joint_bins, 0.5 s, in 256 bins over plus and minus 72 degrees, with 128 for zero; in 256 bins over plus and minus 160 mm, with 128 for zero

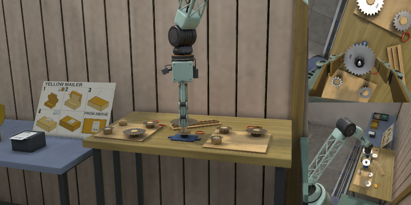R joints 35 44 106 0 30 -51, 651 -435 89, 0 0 -100, 27 -96 0, 109. Torso joints 229. Base. Camera 228 912 463, 37 -90 -21, -93 -37 -4

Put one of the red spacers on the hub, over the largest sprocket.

128 128 128 128 128 128 189 128 128 128 128
